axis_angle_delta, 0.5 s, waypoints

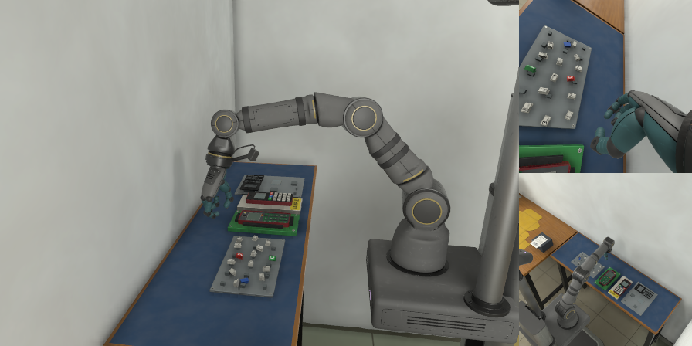R 542 79 75, -19 -30 -93, 52 78 -36, 10, tips 15 23 91, 15 55 92, 6 36 62. Base. Camera 277 1026 538, 17 -92 -35, -98 -18 0

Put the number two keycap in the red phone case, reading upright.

position: -2.7 2.4 0.6; rotation: 0.42 -0.06 -0.90 22.5; gripper: 1.0; thumb: 0.0 0.0 0.0; middle: 0.0 0.0 0.0
base: 0.0 0.0 0.0
